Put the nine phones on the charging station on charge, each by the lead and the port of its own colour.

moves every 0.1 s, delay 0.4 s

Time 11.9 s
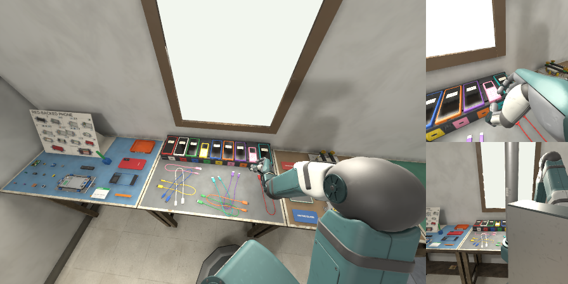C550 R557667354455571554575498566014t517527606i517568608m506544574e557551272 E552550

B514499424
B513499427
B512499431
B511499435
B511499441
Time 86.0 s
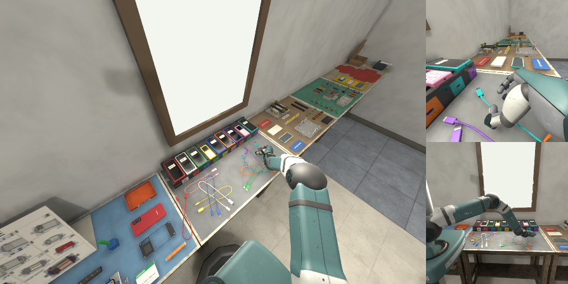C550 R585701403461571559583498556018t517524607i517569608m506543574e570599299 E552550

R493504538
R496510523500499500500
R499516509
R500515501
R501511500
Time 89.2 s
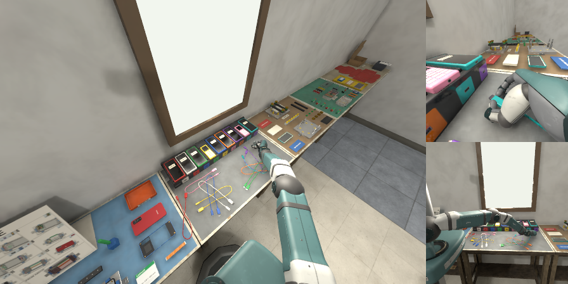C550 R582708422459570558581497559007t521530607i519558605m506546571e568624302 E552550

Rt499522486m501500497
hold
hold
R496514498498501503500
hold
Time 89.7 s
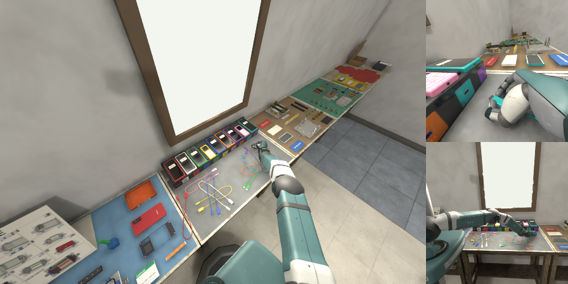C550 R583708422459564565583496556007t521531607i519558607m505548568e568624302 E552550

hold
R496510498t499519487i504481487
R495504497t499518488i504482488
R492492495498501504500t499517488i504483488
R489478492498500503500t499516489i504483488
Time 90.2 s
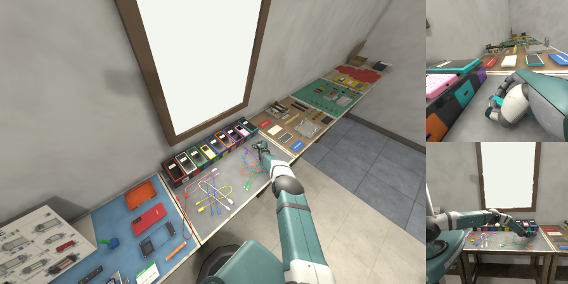C550 R583707422459564565583496556007t521531607i519558607m506549567e568624302 E552550

R485459490499499501500t499513491i503484489m500499499
R482450487499498500500m500499498
R481448486498497500500t499514491i503484489
R480448486498497499500m500499498
R480447486498497499500t501518490i503480488m500499499
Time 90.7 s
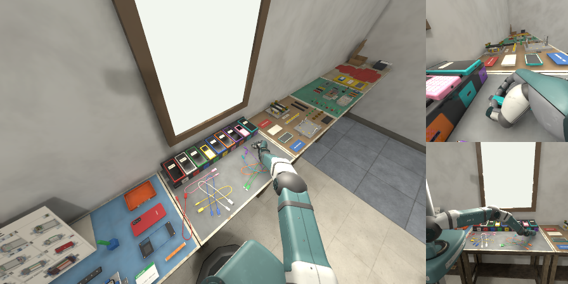C550 R579699418457564563583500556006t520532607i518559608m506547566e567610301 E552550

R481446486498497499500i503480488m500499499
R483446487498497499500
R484445488499497499500
R485445489499497499500
R486445490499497499500
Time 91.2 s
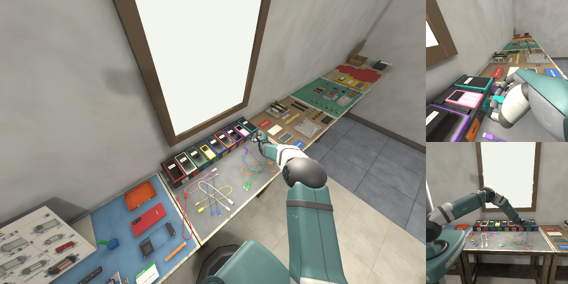C550 R570672411455566560580501560005t519532607i518559609m506546563e563581295 E552550

R487444492
R489444493499498500500
R490445493498498499500
R491444493499498499500t500516490i504482488
R491444494t500512493i503485491m500500499
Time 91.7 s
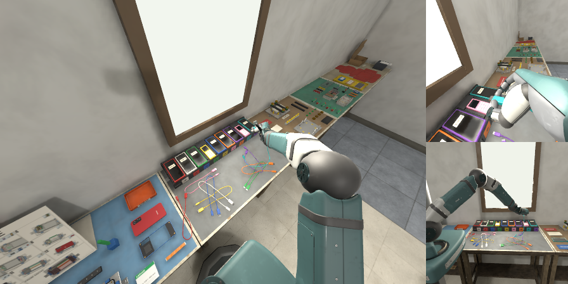C550 R563643406453568557577500564005t519532607i518558609m506546563e559561282 E552550

R492444494499498500500t499508495i502489494
R492444494
R492444494499498499500t500510494i502487492
R492444494t500512493i503486491
R492444494500498499500t501514492i504484490
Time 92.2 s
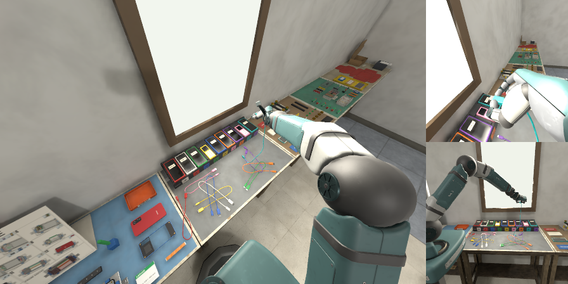C550 R558617402452569555575500566005t519532607i519558609m507546562e556550270 E552550

R492444494t501515491i504482489
R492448494499498500500t501517490i504481487
R495466496499499500500t501518489
R498488499i504480486
Rt501514492i503483490
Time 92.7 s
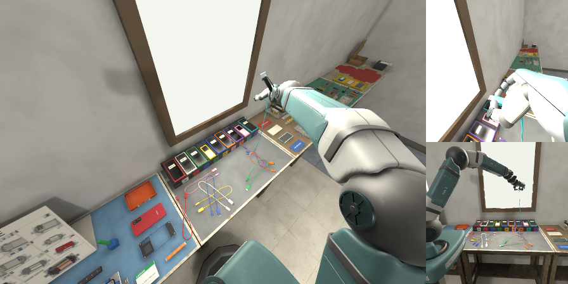C550 R555588399452570552573500568005t519532607i518558609m507546562e554544262 E552550

Rt500510494i502487492
Rt500508496i501489494
hold
hold
hold
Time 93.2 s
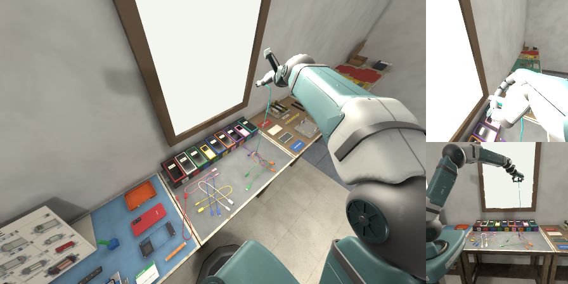C550 R553576398451571551573501569005t519532607i518558609m507546562e554543261 E552550

hold
hold
R492500496500498499500
R484500492501497499500
R480499489501496499500
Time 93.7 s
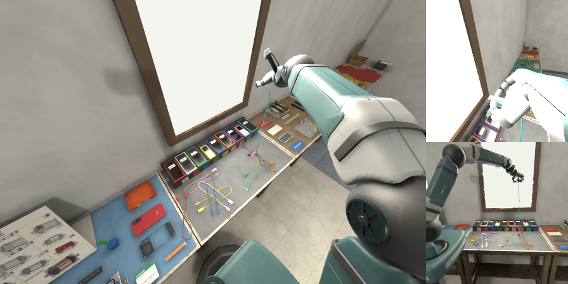C550 R553577398451570551573501569005t519532607i518558609m507546562e554543261 E552550

R480499489501496499500
R480500490501496499500
R481500491500496500500
R487499494
R495499498500499500500
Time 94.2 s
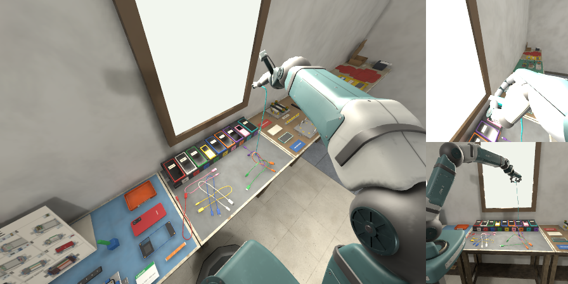C550 R546577395450571550570499572005t519532607i518558609m507546562e552541257 E552550

hold
R500500500
hold
hold
hold
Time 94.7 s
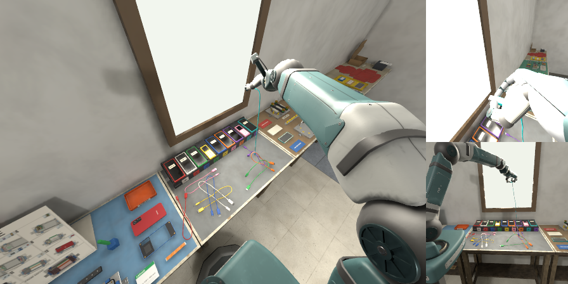C550 R540577392448571548567498574005t519532607i518558609m507546562e551540255 E552550

hold
hold
hold
hold
hold
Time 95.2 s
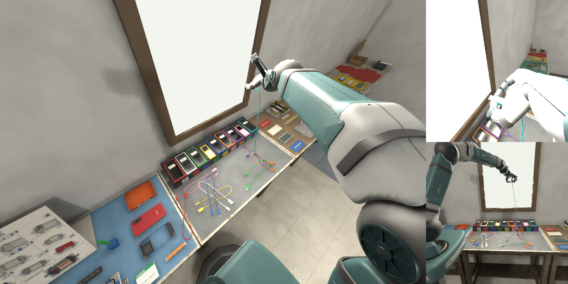C550 R540577392448571548567498574005t519532607i518558609m507546562e551540255 E552550

hold
R509499508500501500500
R519498517500503500500
R524498522500504500500
R524498522500504500500
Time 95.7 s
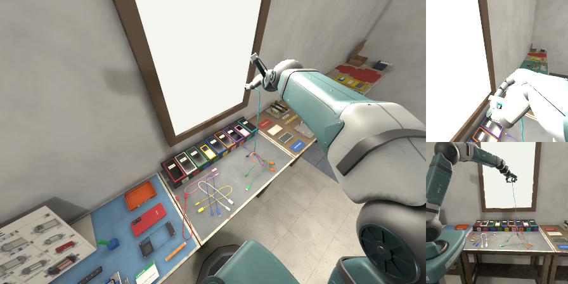C550 R540577392448571548567498574005t519532607i518558609m507546562e551540255 E552550

R523496521500504500500
R524497521500504500500t501509495i503488493
R524497522500503500500t501511494i503487492m500500501
R525497522501503500500t501513493i503485491
R524497521501503500500t502515492i500484489
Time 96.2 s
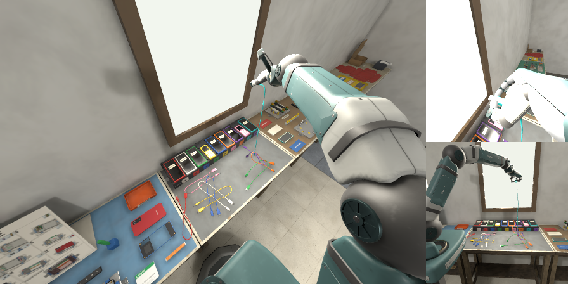C550 R551575402451571551571498570005t519532607i518558609m507546562e554545265 E552550

R524497521500503500500t502516491i500482488
R524497522500503500500t503518489i504481486
R523498521500503500500
R515499512
R506499504501501500500i504481487
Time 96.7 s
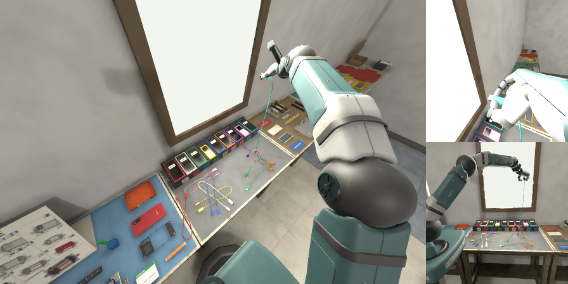C550 R563574413454571554575498566005t519532608i518558609m507546563e558556278 E552550

hold
hold
hold
hold
hold
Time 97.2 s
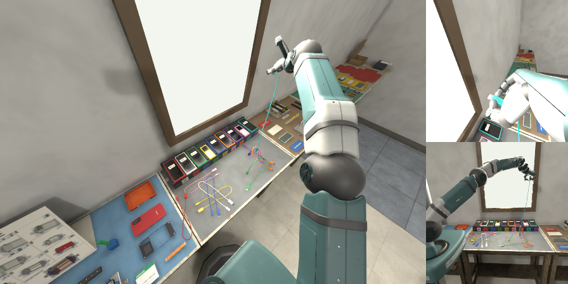C550 R569573419456571555577498564005t520532607i518558609m507546563e561566286 E552550

hold
hold
R500502500
R500512501
R500523502
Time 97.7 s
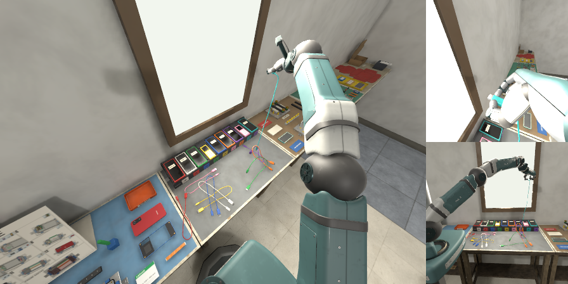C550 R569573419456571555577498564005t520532607i519558609m507546563e561566286 E552550

R499530503
R499531504
R499531503t500515491i503484489m500500499
R500531503t500511494i502488493
R500530503500500500500t499508495i501490494
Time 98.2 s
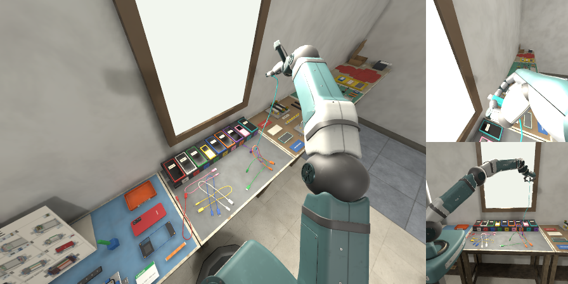C550 R569580420456571555577498564005t520532607i519558609m507546563e560564284 E552550

R499530503i502490494
R499530503
R500531503
R500531504
R499531504
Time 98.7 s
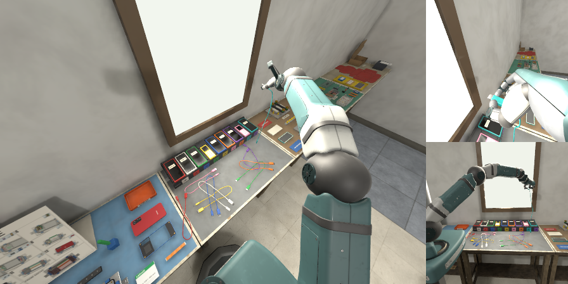C550 R568597422455571555577498564005t520532607i518558609m507546562e560564284 E552550

R499530503
R500529502499500500500
R500517502
R500507501500500500500
hold
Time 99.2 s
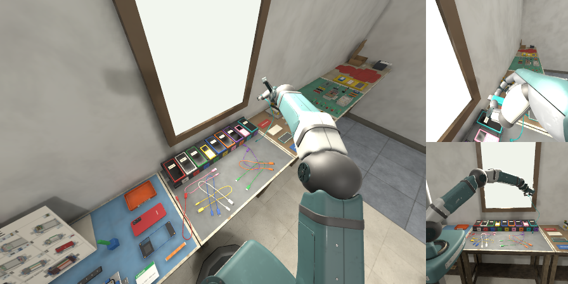C550 R568614424455571555576498564005t519532607i520558609m507546562e560568287 E552550

hold
hold
hold
hold
hold
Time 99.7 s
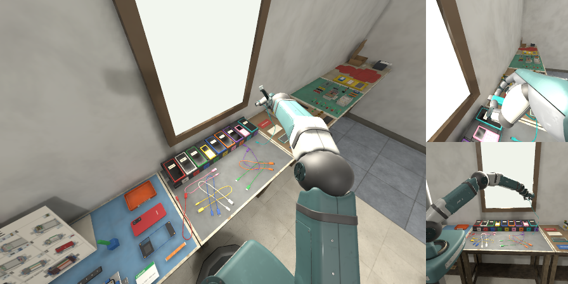C550 R568618424455571555576499565005t519532607i520558609m507546562e560570289 E552550

hold
R509500508500501500500
R519500516500502500500t502508496
R524502521500503500500
R522502519
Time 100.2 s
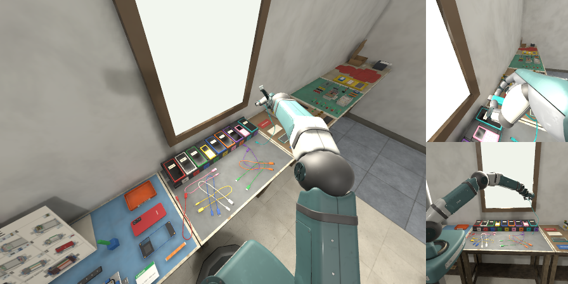C550 R568618424455571555576499565005t519532607i520558609m507546562e560570288 E552550

R514501511m500500501
R506500503501501500500t501507496
R501499500
Ri500491494
hold
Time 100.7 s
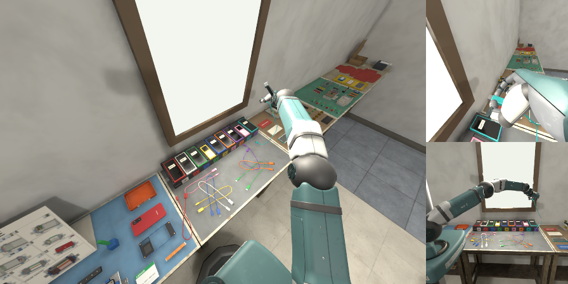C550 R577619432457571556579499562005t520532607i520558609m507546562e564584296 E552550

hold
hold
B501500500
B507500500
B514500500
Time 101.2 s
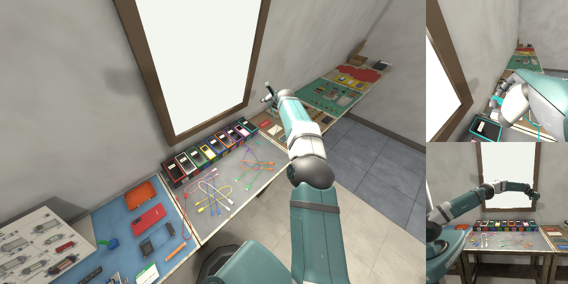C550 R577619433457571557579498561005t520532607i518558609m507546563e564584296 E552550

B515500500
hold
hold
hold
hold
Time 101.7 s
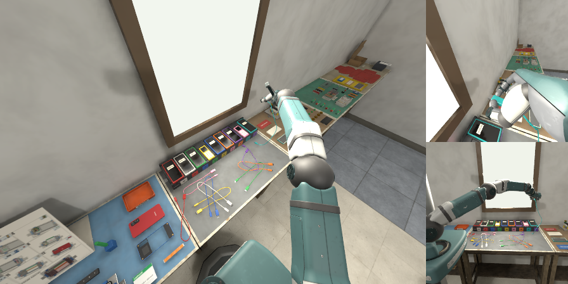C550 R577619432457571557579498561005t520532607i518558609m507546563e564584295 E552550

hold
hold
hold
hold
hold
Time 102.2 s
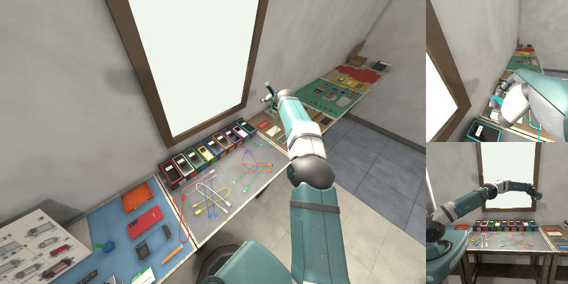C550 R577619432457571557579498561005t520532607i518558609m507546563e564584296 E552550

hold
hold
hold
Rt499507496i502491495
R506497497500501500500
R516491492500502500500
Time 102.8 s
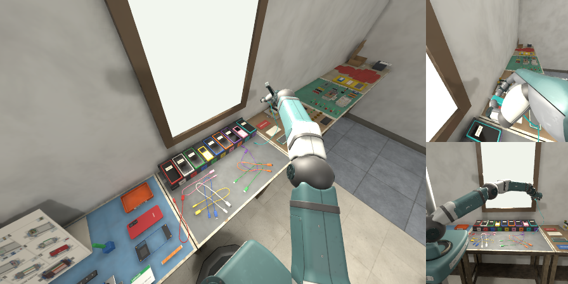C550 R577619433457571557579498561005t520532607i518558609m507546563e564584296 E552550

R526486487500504500500
R529485485500504500500
R530487484500504500500
R530491482500504500500
R530502478500505500500
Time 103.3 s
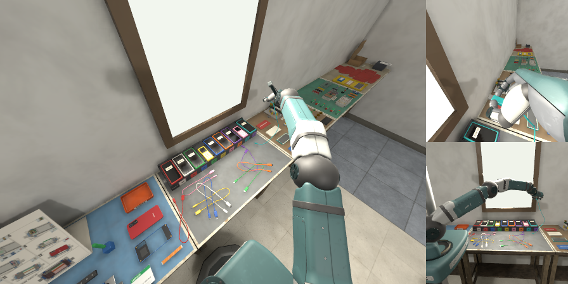C550 R585615429459570558581498558005t520532607i519558609m507546563e566580294 E552550

R528520472500504500500
R526535468499504500500
R525541467499505500500t500508496i502490495
R525541467500505500500t500509495i502489494
R525540467500505500500t500511494i502487493
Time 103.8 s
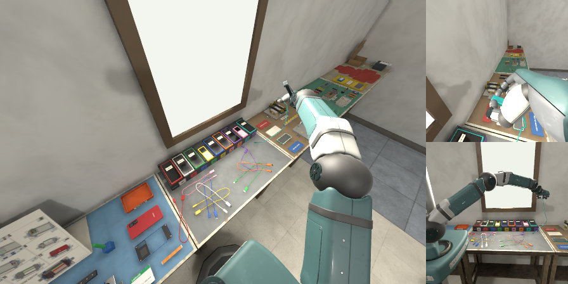C550 R598616419464570561585498552005t520532607i519558609m507546563e571569286 E552550

R525541467499505500500t501512493i502486491
R526541467499505500500t501514492i502484490
R522542467500505500500t501516491i503483489
R516543466500504500500
R502542470
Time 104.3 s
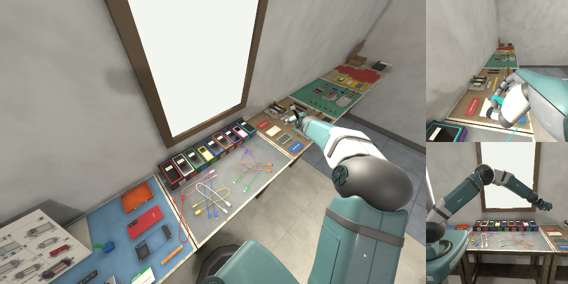C550 R611637402469570564589498545005t520532607i519558609m507546563e575563280 E552550

R482539477499498500500
R465537486500495500500
R459536495500494500500t500514492i503484491
R461540504500494500500t500510494i503488493m500500499
R469544514500494500500t500507496i502491495
